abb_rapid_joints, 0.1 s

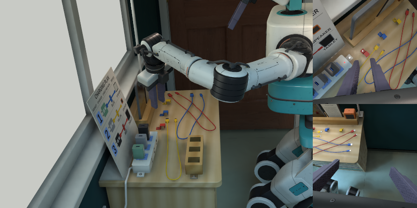R joints 118 81 -65 137 -65 95 -125, 327 -250 278, 46 23 -85, 19 -97 -17, 128. L joints 103 65 -92 98 108 -80 12, 497 280 142, 17 -33 -93, -39 -89 25, 28. Torso joints 235. Camera 34 1361 709, 36 -82 -44, -93 -35 -10
T_ROB_R: MoveAbsJ [117.6,80.8,-64.5,136.6,-64.6,95.0,-125.0], vmax, fine, tool0;
T_ROB_R: g_MoveTo 128.0;
T_ROB_L: MoveAbsJ [103.1,64.7,-92.1,97.8,107.9,-79.9,11.9], vmax, fine, tool0;
T_ROB_L: g_MoveTo 28.0;
Set_torso [235.4];

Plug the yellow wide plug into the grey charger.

T_ROB_R: MoveAbsJ [117.7,80.6,-64.5,136.5,-64.6,95.1,-124.9], vmax, fine, tool0;
T_ROB_L: MoveAbsJ [100.5,67.9,-92.5,101.6,111.4,-70.4,-2.5], vmax, fine, tool0;
